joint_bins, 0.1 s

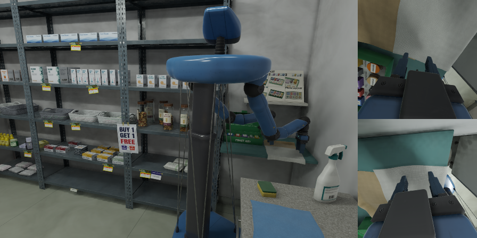R joints 23 27 80 -1 -106 34, 556 -420 42, 2 -2 -100, -84 -54 0, 56. L joints -45 41 59 0 -94 -9, 515 -219 64, 9 -8 -99, -81 -59 -3, 47. Torso joints 696. Base. Camera -1097 -694 594, 72 66 -23, 68 -74 2

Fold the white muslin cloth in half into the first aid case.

129 129 126 130 129 134 149 126 130 121 129 127 124 139 128 128 128 128
